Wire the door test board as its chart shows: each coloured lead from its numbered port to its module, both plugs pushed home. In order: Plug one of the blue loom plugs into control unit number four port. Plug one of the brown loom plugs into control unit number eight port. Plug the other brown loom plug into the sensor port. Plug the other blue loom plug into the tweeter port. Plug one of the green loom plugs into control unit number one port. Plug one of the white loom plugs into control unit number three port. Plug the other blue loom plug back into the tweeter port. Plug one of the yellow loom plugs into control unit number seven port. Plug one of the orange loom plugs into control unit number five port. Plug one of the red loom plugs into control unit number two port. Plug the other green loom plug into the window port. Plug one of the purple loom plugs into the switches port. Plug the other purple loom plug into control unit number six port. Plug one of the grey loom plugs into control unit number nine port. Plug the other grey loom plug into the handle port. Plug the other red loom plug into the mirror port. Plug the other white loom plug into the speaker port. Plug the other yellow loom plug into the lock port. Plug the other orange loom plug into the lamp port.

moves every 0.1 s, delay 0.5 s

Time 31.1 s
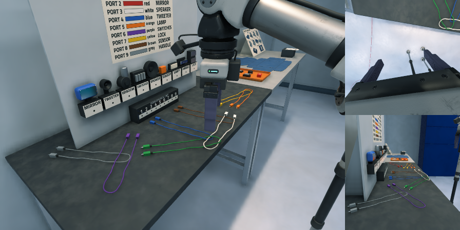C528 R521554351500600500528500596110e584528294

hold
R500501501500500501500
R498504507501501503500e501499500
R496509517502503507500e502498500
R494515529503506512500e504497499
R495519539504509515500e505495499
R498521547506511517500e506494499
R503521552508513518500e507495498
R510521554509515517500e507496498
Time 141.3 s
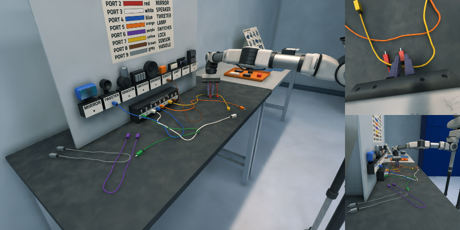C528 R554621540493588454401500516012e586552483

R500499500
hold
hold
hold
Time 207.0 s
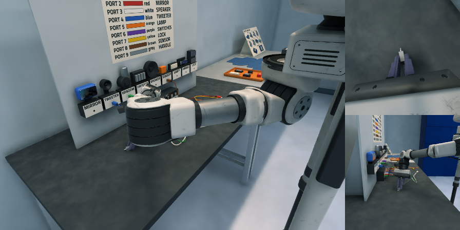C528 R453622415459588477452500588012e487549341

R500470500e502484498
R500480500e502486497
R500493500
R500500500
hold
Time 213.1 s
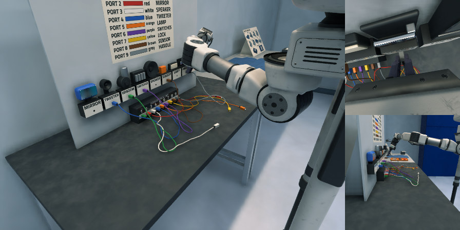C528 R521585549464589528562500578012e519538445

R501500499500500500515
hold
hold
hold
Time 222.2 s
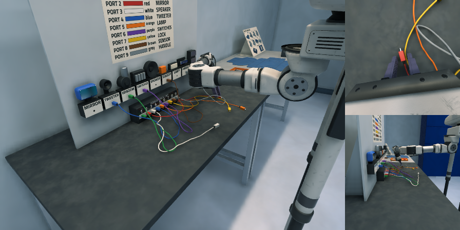C528 R566621536530593478440500420027e526564460

hold
R500490500e499492499
R500480500e499487500
R500471500e499483501
R500471500
R500480500
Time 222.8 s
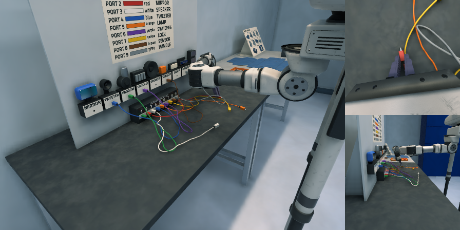C528 R566621536530593478441500420012e526564460

R500492500
hold
hold
R500500500
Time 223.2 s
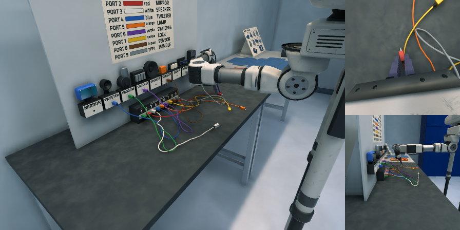C528 R566614536530593478441500420012e526559460

R501498499500498500500
R505491493500489500500
R509483485500478500500
R511475478500467500500e476489464
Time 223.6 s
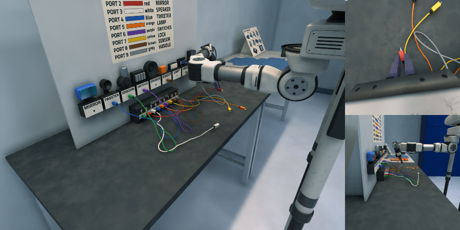C528 R566609536530593478441500420012e526557460

R510470474500460500500e474485456
R503470472500457500500e475483450
R493473471500457499500e477481444
R480477470499457499500e480481439
R471478470499456499500e485480438
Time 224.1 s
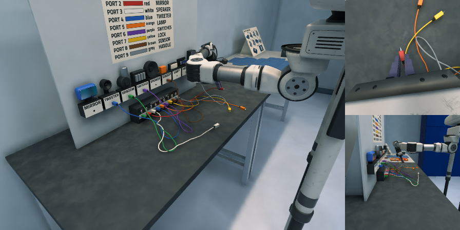C528 R568606533533593483454500411012e522557456

R467481470500456500500e490480436
R465482469500456500500e496478437
R462483467499457500500e501477437
R458485465499457500500e507475438
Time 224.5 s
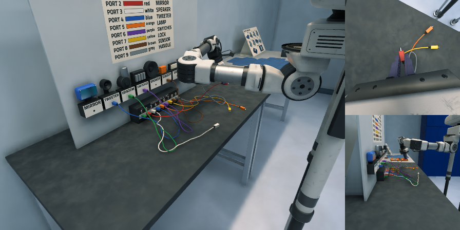C528 R569594522537593505511501401012e513550435

R454489462500458500500e512478436
R451493459500460500500e516483437
R450496458500461499500e519487442
R449497458500462500500e522487448
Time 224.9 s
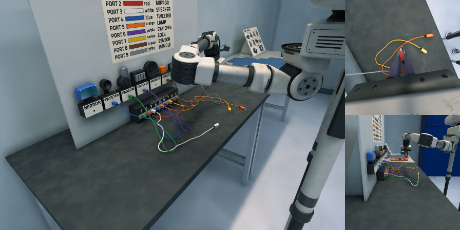C528 R557586509527593526568501426012e509541409

R449497457499463500500e524486454
R449497457499463500500e524487460
R449498457499466500500e523489466
R449499457499471500500e522492469
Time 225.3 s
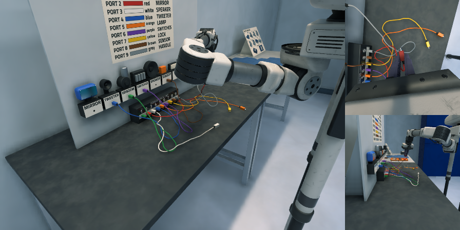C528 R538581493508593537597500478012e514532383

R449500458500477500500e519499474
R449500460500482501500e516503477
R449501461500486501500e513505481
R448501461499488500500e510506485
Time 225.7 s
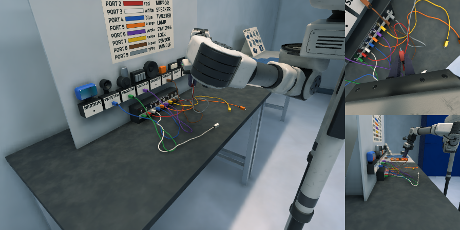C528 R518580475489593536595499531012e524527363

R448501461500489500500e508507488
R452502464500489500500e505506492
R469501477
R488500491
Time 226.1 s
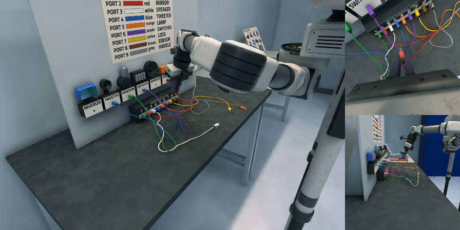C528 R497579457477593530578499562012e533527351

hold
hold
hold
hold
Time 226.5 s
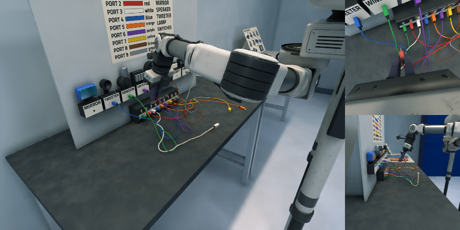C528 R478580442473593526569499573012e536529346

hold
R490500494500499500500
R478499487500498500500
R466499480500498500500e497505501
